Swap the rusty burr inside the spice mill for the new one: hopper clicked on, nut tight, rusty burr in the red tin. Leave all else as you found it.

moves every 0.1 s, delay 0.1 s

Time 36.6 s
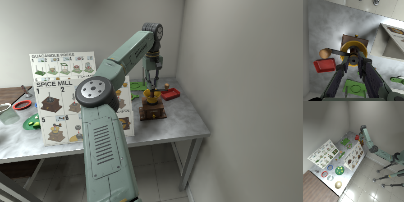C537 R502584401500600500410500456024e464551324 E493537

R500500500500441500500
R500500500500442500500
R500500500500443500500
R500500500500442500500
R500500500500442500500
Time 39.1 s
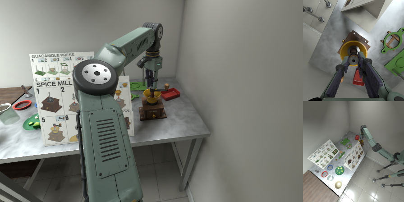C537 R502583401500600500431500572024e467538319 E493537

hold
hold
R500500500500500500510
hold
hold
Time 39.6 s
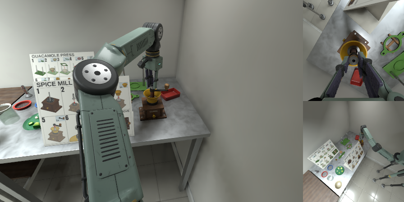C537 R502583401500600500428500570025e467538319 E493537

hold
R500500500500512500500
R500500500500531500500
R500500500500547500500
R500500500500554500500
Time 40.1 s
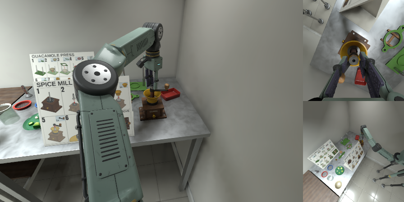C537 R502583401500600500444500583034e467539319 E493537

R499500500500557500500
R500500500500558500500
R500500500500558500500
R500500500500559500500
R499500500500558500500
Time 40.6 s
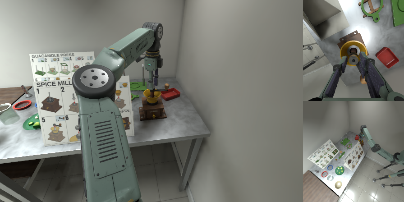C537 R502583401500600500540500592034e465542321 E493537

R499500500500558500500
R500500500500557500500
R500500500500559500500
R500500500500558500500
R500500500500558500500
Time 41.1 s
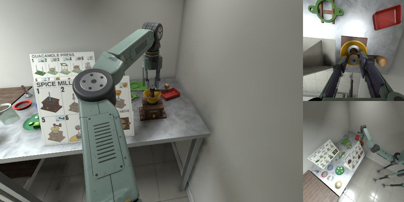C537 R502583401500600500599500512034e465545322 E493537

R500500501500557500500
R501500501500558500500
R501500500500558500500
R501500500500559500500
R500500500500558500500
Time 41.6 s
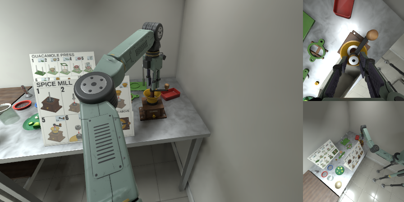C537 R502583401500600500560500420034e465548323 E493537

R500500500500557500500
R500501500500558500500
R500501500500559500500
R500500500500558500500
R500500500500557500500
